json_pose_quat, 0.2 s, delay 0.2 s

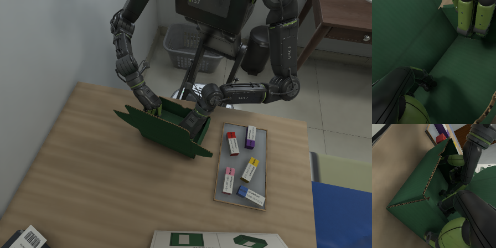R 468 -47 46, 39 4 -92, -3 100 3, 5, tips 16 36 124, 23 57 124, 6 57 123, -10 44 55, -22 42 51. L 458 113 16, 1 -1 -100, -95 32 -1, 76, tips 14 0 124, 24 -91 125, 6 -91 125, -10 -40 65, -21 -39 58. Base. Camera 778 272 798, -41 -20 -89, -48 88 2
{"right": {"position": [0.468, -0.047, 0.046], "rotation": [0.200, -0.014, 0.979, 0.018], "gripper": 0.005, "thumb": [0.016, 0.036, 0.124], "index": [0.023, 0.057, 0.124], "middle": [0.006, 0.057, 0.123], "ring": [-0.010, 0.044, 0.055], "little": [-0.022, 0.042, 0.051]}, "left": {"position": [0.458, 0.113, 0.016], "rotation": [0.002, -0.585, 0.811, -0.005], "gripper": 0.076, "thumb": [0.014, 0.000, 0.124], "index": [0.024, -0.091, 0.125], "middle": [0.006, -0.091, 0.125], "ring": [-0.010, -0.040, 0.065], "little": [-0.021, -0.039, 0.058]}, "base": [0.000, 0.000, 0.000]}

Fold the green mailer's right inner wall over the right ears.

{"right": {"position": [0.466, -0.047, 0.026], "rotation": [0.190, -0.008, 0.982, -0.010], "gripper": 0.000, "thumb": [0.016, 0.045, 0.121], "index": [0.023, 0.055, 0.124], "middle": [0.006, 0.056, 0.124], "ring": [-0.010, 0.043, 0.055], "little": [-0.021, 0.041, 0.052]}, "left": {"position": [0.455, 0.116, 0.001], "rotation": [0.001, -0.586, 0.810, -0.003], "gripper": 0.072, "thumb": [0.015, -0.004, 0.125], "index": [0.024, -0.091, 0.126]}}
